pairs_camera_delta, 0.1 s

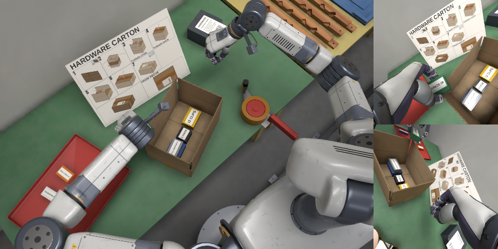R 106 -227 1163, 4 37 93, -99 12 0, 0, tips 15 42 123, 22 51 126, 4 50 125, -13 51 122, -28 53 110. L -145 20 1062, 20 38 90, 66 63 -42, 40, tips 15 -18 124, 23 -73 125, 6 -73 125, -10 -43 56, -22 -42 51. Base. Camera 2030, 0 -38 -93

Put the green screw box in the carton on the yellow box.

R: position x=+0 y=+0 z=-1 rotation rx=+0.0 ry=-0.1 rz=+0.0 thumb thumb_x=+1 thumb_y=+3 thumb_z=-1 index index_x=+0 index_y=-3 index_z=-1 middle middle_x=+0 middle_y=+0 middle_z=+0 ring ring_x=+0 ring_y=+1 ring_z=+0 little little_x=+0 little_y=+0 little_z=+0 | L: position x=+60 y=-42 z=+15 rotation rx=+0.0 ry=-3.3 rz=-8.1 grip=-15 thumb thumb_x=+1 thumb_y=-17 thumb_z=-3 index index_x=-1 index_y=+10 index_z=-2 middle middle_x=+0 middle_y=+9 middle_z=-2 ring ring_x=+0 ring_y=+0 ring_z=+0 little little_x=+1 little_y=+1 little_z=+1 | base forward=+0 left=+0 turn_left=+0.0
